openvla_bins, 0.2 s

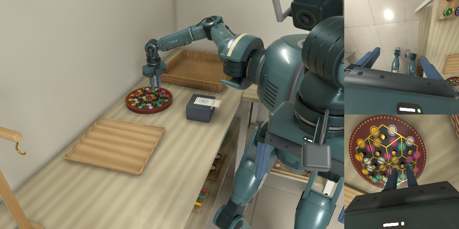R -83 -144 1416, 4 82 57, 83 -35 44, 24. L 185 109 402, 4 83 56, -74 -35 57, 110. Base. Camera 749, -4 -83 -56

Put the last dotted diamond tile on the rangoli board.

125 104 97 127 128 129 55 128 128 128 128 128 128 255 128 128 128
